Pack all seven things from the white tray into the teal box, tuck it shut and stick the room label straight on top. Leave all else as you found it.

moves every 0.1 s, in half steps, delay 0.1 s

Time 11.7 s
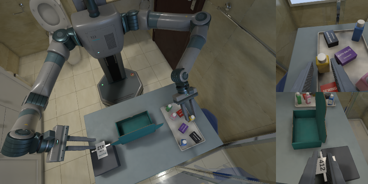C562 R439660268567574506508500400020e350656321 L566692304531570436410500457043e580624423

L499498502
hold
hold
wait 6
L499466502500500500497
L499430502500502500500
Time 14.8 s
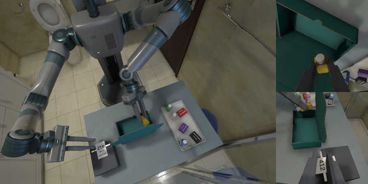C562 R439660268567574506508500400020e350656321 L494674297525571434569534564030e532584390

L385532445519556452500
L404526453510534471500
L439516472
L470506487501506496500
hold
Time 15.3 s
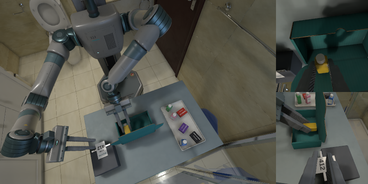C562 R439661267567574506508500400020e350656321 L473680286524572435594501535030e513588378

L499498502
hold
hold
L501524498
L501548496
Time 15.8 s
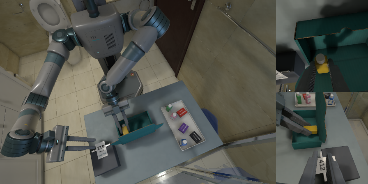C562 R439660268567574506508500400020e350656321 L471681286524572435594500534030e511588377

L503568492
L504570491
L503558492
L501544496e503546478
L498530496e507542483
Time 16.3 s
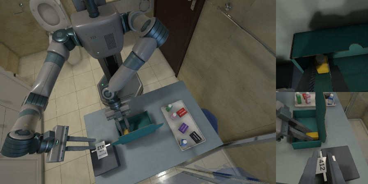C562 R439661267567574506508500400020e350656321 L472693283524572435594500534030e511596373

L498524496e511544484
Le508534488
L500508500500500500504
hold
hold
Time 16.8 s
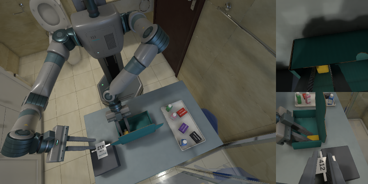C562 R439661268567574506508500400020e350656321 L471698282524572435594500534034e512603371

hold
L501498503
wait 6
L502498504
hold
hold
hold
L498468513
L496436524
L508400542497492508500
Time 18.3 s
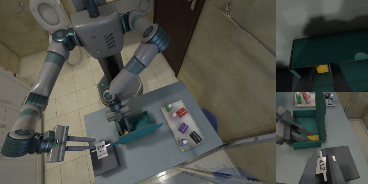C562 R439661267567574506508500400020e350656321 L471696283524572435594500534034e513602371

L524386553493478517500
L553408556485454539500
L571442552480432557510e582484542
L580472546475416571500e590512535
L579484540472410576500e589528530
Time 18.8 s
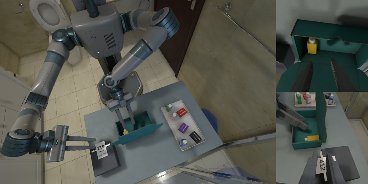C562 R439660268567574506508500400020e350656321 L479679293525572435580523556044e522592380

L578490539469406576500e587536529
L576490538468406578500e584540529
L575490540467404577500
L572492540467404577500
L571494544467404577500
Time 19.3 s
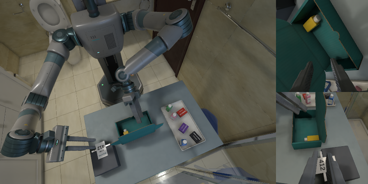C562 R439660268567574506508500400020e350656321 L494677300528572437509564577044e540597386

L570494546465404575500
L568494549465404575500e569544541
L567496551464404573500
L566496553464404573500
L562498555463404571500
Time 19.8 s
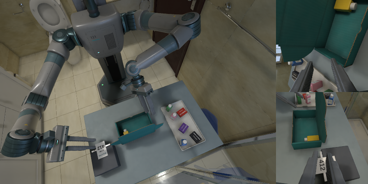C562 R439660268567574506508500400020e350656321 L507676309531573439432562540044e555606394

L561500557462404573500
L560500561460404572500e557552547
L565502572461404570500e561552557
L570502582464410565500e562544569
L568504584473432549500
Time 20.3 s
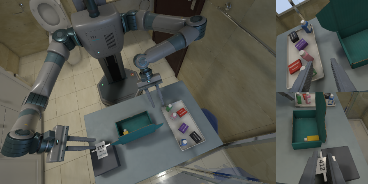C562 R439660268567574506508500400020e350656321 L520676321534573441406520471044e568616404

L560504578484458530500
L540502555493480514500
hold
hold
L502500504500498500500
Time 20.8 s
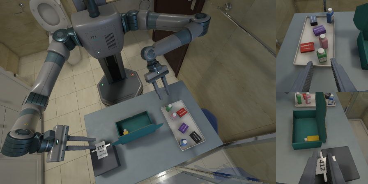C562 R439660268567574506508500400020e350656321 L529677333535574442414500448044e577622417

L501500503
hold
hold
L506518485500486500500
L513540467500474500500
L525560454501474498500
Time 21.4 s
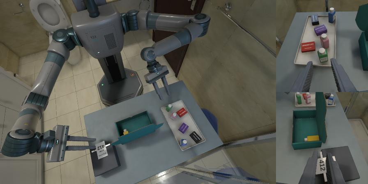C562 R439660268567574506508500400020e350656321 L530678332537574444417500445044e577622417

L532566450
L535560456e495536482
L531550466e502530494
L519530479e499518494
L510516490
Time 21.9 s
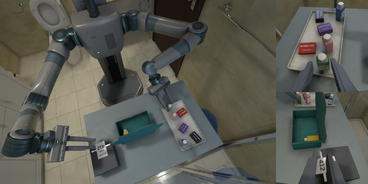C562 R439660268567574506508500400020e350656321 L536690323543574448422501437044e574629409

hold
hold
hold
L499498502499500502483
hold
hold
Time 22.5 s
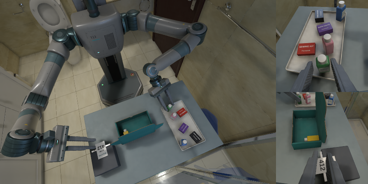C562 R439660268567574506508500400020e350656321 L537692322543574448422500437033e574630409

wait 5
L499498502
hold
hold
L497466501502504497500
L496436499506510492500
L483418493517536475500
L469426486530564457500e481428492
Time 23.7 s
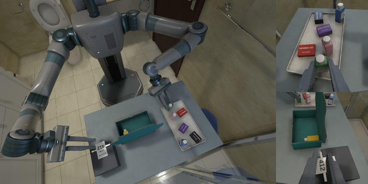C562 R439660268567574506508500400020e350656321 L537688322542574448421502439030e574628410

L462444478539586444500
L458464476542596436500
L457478475542598432500
L457484475543598430500e467446477
L455488474542598429500e464446475
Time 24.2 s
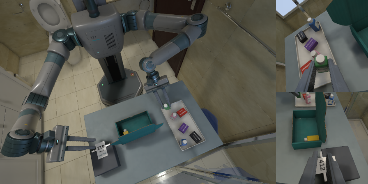C562 R439660268567574506508500400020e350656321 L530678317539572443410542491030e569615407

L455490474541598426500e463446477
L454494475541598426500e461452475
L457498475540598425500e460454477
L458498473540598425500e457454478
L458500473538598424500e455454476
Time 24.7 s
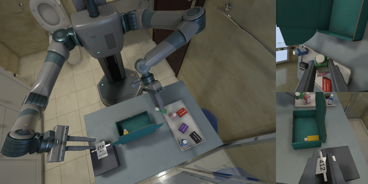C562 R439660268567574506508500400020e350656321 L521677312535571439458571557030e562605403

L458502473536596423500e452456474
L458504473535596422500e448456474
L458504473534596419500
L458506473532596418500
L456506469531594417500e447474471
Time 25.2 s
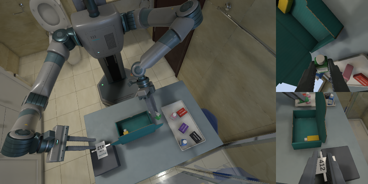C562 R439660268567574506508500400020e350656321 L512678306530569434541553574030e552595398

L451510466529590420500e449488465
L444514461524574434500e445498457
L441516459517554454500e441502452
L456512469509530472500
hold
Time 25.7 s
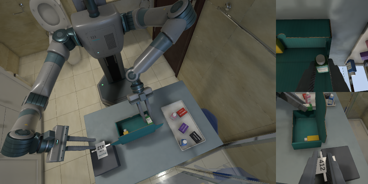C562 R439660268567574506508500400020e350656321 L502680298526568431591506541030e541591391

L491500496
L499498502500502500500
L501498503
hold
hold
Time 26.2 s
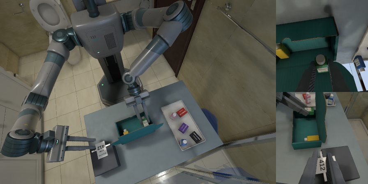C562 R439660268567574506508500400020e350656321 L499681296526567431594500535030e538591389

L499522497
L500548493
L502568490e510568468
L505570489e519582469
L507558493e520572478
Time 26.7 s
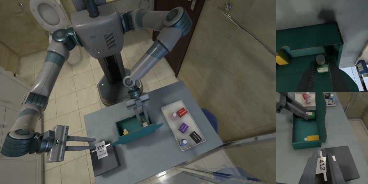C562 R439660268567574506508500400020e350656321 L499689294525568431594500535030e538595386

L507544497e514554483
L507532500
L507522500
L506516502
L504506501500500500504
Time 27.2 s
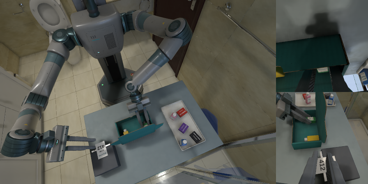C562 R439660268567574506508500400020e350656321 L500697293525568431594500535030e541606383

hold
L501498503
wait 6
L502498504
hold
hold
L498468513
L496434524499498502500
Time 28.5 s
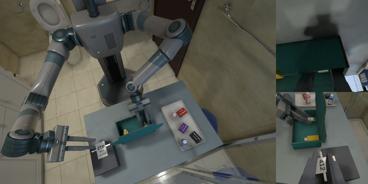C562 R439660268567574506508500400020e350656321 L500698293525568431594500535034e541606383

L498404535494484513500
L504396544490466529500
L516418540481440548500e527482531
L526450533476422563504e531512519
L532476524470410572500e528534505
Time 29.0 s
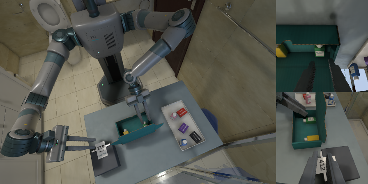C562 R439660268567574506508500400020e350656321 L500682299527568431586514548034e545598389

L534490521466404574500e527546499
L534494521463402574500e527552497
L534496521462400573500e523554494
L534496521460400572500e522552496
L534496518457400570500
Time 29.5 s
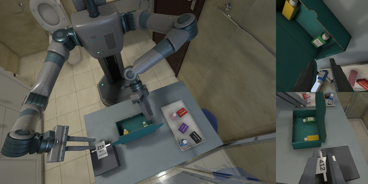C562 R439660268567574506508500400020e350656321 L507679304536569437523559577038e550606390

L534496518455400569500
L534496518453400567500
L535496519450398565500
L535496519448398564500e513552495
L535496519447398563500e511550495
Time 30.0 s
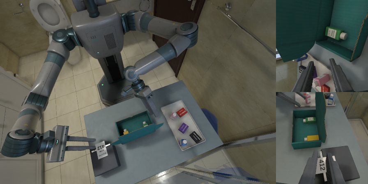C562 R439660268567574506508500400020e350656321 L513679307544570444445570544038e554616390

L534496521445398562500e509546497
L534496521445398559500
L534496521444398556500e504526498
L537496521442398555500e503502502
L540496523443400551500e503474509
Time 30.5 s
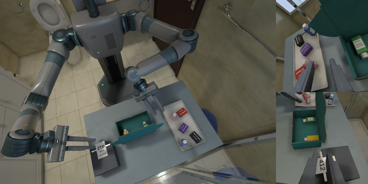C562 R439660268567574506508500400020e350656321 L520678311551571452414540468038e557625389

L549494527452418542500e514468522
L556494531465440529500e524482529
L545494526479464517500e525492527
hold
hold
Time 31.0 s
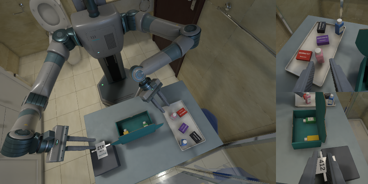C562 R439660268567574506508500400020e350656321 L529678315556572459438502421038e560621394

hold
L501498503
hold
L509510497
L525528485500504500500
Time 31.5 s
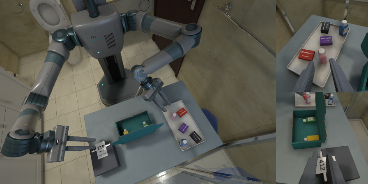C562 R439660268567574506508500400020e350656321 L531678316556572459441500419038e561621394

L540548474
L550562466
L550562466
L545556470
L532540478
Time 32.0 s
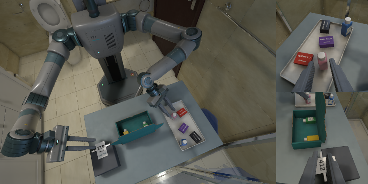C562 R439660268567574506508500400020e350656321 L539688310555572458439501420038e563627396

L518522488
L508508496
hold
hold
hold
L499498502500500500484
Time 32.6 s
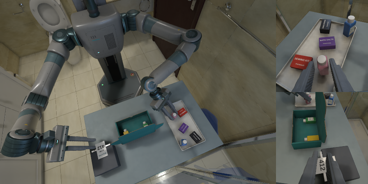C562 R439660268567574506508500400020e350656321 L542692308555572458439500420038e564630396

hold
hold
hold
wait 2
L499466502500502500497e497480501
L494436501502508497500e498458506
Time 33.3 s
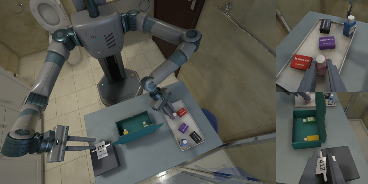C562 R439660268567574506508500400020e350656321 L542692308555572458439501420024e564630396

L472418502517532485500
L447422502535560471500
L432442504548582458500
L428464502553592452500
L431480501554596447500
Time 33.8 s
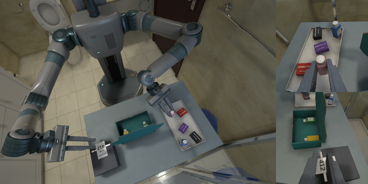C562 R439660268567574506508500400020e350656321 L536679308553572455422520440024e562619396

L434486501555598445500e469448488
L434490501553598444500e468446490
L433490498551598443500
L434494493551600440500
L435496489548600438500
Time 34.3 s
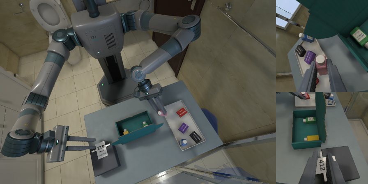C562 R439660268567574506508500400020e350656321 L522677307547571447421561512024e556608394

L437500486546600437500e458460483
L436500483544598436500e455458481
L436502480543598435500e452460481
L437502478541598434500e450462480
L438504477541598431500
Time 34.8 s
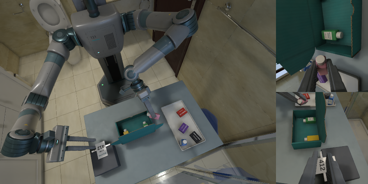C562 R439660268567574506508500400020e350656321 L509677304539570440482569570024e547599391

L441504476539598430500
L441506473537598429500
L442506472535598429500
L433508466533598428500e434470476
L426510463529594430500e424474472
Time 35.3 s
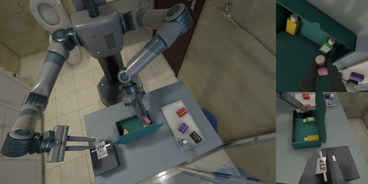C562 R439660268567574506508500400020e350656321 L497678298531570436561537570024e537592387

L422512458521572444500e419488463
L426512459513548463500e426500463
L447508471e447508471
L471504485
L490500498499504497500
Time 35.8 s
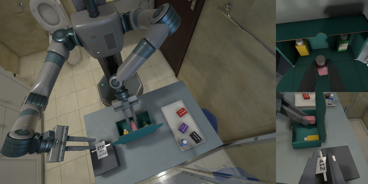C562 R439661268567574506508500400020e350656321 L482681290525570433593501536024e522589381

L499496502
hold
hold
L501522498
L503548495
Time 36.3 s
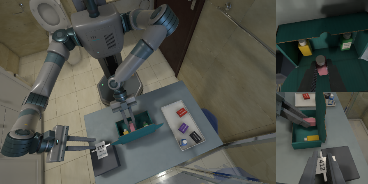C562 R439660268567574506508500400020e350656321 L481681289525570433594500534024e521589381

L506568492
L507570490
L503558492
L499544494500502500500e508550478
L496532495e513550482
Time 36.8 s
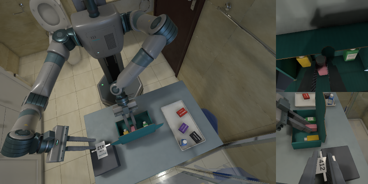C562 R439661267567574506508500400020e350656321 L482692287525570433594500534024e521597376

L496522495e515546486
L497514498
L499506502500500500504
hold
L501498503
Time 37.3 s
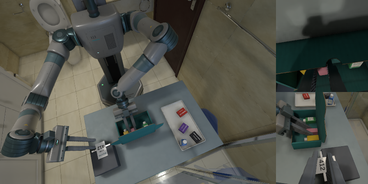C562 R439661268567574506508500400020e350656321 L481697286524570433594500533027e523604374

hold
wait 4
L496468512
L496436524499498502500
L508400542496494509500
L527388555492484519500
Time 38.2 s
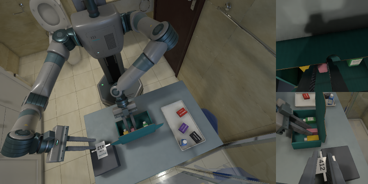C562 R439661267567574506508500400020e350656321 L480694287524570433594500534028e523601375

L557408561485464543500
L579442557479446566510
L591470551475432582500e636542570
L593484545473426591500e635560572
L592486539474422594500e629572574
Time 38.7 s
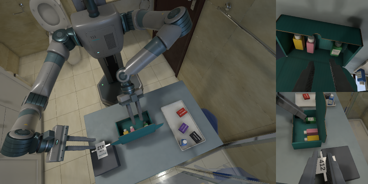C562 R439660268567574506508500400020e350656321 L491678298520569431578532554038e542597388

L591488534476422595500e619580577
L593490523477422596500e607586577
L596494513479422597500e596588576
L597496501483422598500e582586571
L596498491485422599500e570582568
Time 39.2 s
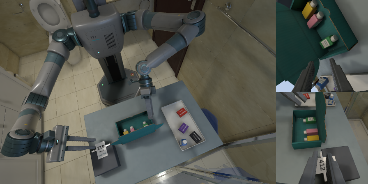C562 R439660268567574506508500400020e350656321 L509676303512568428505572569038e566611404

L593498482485424599500e555578558
L591500473488424599500e547574552
L589502467491424598500e534568538
L588504461492424599500e526564530
L593506450494426596500e516560516
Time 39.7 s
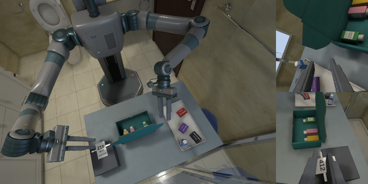C562 R439660268567574506508500400020e350656321 L528677299504568427427552544038e577626416

L600506440496432590500e508552506
L595506437498450567500
L582506445499470540500
L553504462
L528500481498494506500
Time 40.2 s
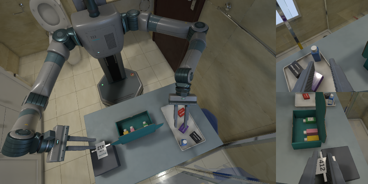C562 R439660268567574506508500400020e350656321 L546678288497567426400502506038e579635418

L509498494
hold
hold
hold
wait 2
L497498501
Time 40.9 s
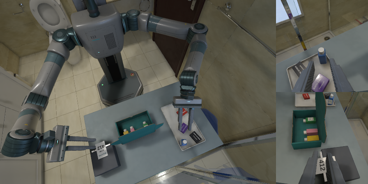C562 R439660268567574506508500400020e350656321 L550679285497567425400500503038e579636417

hold
hold
hold
L498516482
L497536462
L497554442
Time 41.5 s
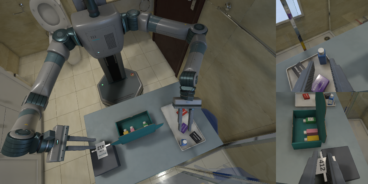C562 R439660268567574506508500400020e350656321 L550680284497567425400500503038e579636416

L496560432
L499554438
L498544450
L497528469
hold
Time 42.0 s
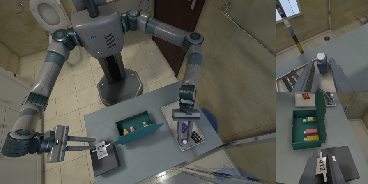C562 R439660268567574506508500400020e350656321 L549691272497567426400500504038e572642406

hold
hold
hold
L499498502500502500483
hold
hold
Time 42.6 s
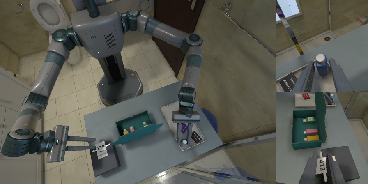C562 R439660268567574506508500400020e350656321 L549692270497567426400500504038e571644404

hold
hold
hold
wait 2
Re506500499 L499464504e498478496
L495434511500504493500
